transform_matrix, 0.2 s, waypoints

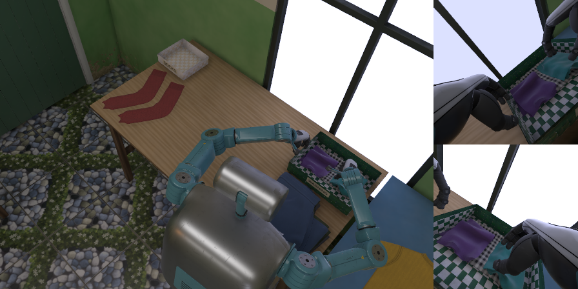R 659 -167 111, 10 26 -96, 99 -7 8, 36, tips 15 21 125, 21 72 125, 4 73 125. L 657 28 118, 5 -15 -99, -97 21 -8, 38, tips 15 -21 124, 21 -73 125, 4 -73 125. Base. Camera -381 -228 1538, 48 33 -82, 60 -80 3
right matrix: 0.048 0.994 0.098 0.659 0.964 -0.072 0.257 -0.167 0.262 0.082 -0.962 0.111; gripper: 0.036; thumb: 0.015 0.021 0.125; index: 0.021 0.072 0.125; middle: 0.004 0.073 0.125
left matrix: -0.221 -0.974 0.046 0.657 -0.965 0.212 -0.154 0.028 0.141 -0.079 -0.987 0.118; gripper: 0.038; thumb: 0.015 -0.021 0.124; index: 0.021 -0.073 0.125; middle: 0.004 -0.073 0.125
base: 0.000 0.000 0.000

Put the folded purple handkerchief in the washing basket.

right matrix: 0.047 0.994 0.099 0.657 0.975 -0.068 0.214 -0.171 0.219 0.086 -0.972 0.117; gripper: 0.037; index: 0.021 0.073 0.125
left matrix: -0.239 -0.970 0.052 0.655 -0.961 0.229 -0.153 0.042 0.137 -0.086 -0.987 0.125; thumb: 0.015 -0.021 0.125; index: 0.021 -0.072 0.125
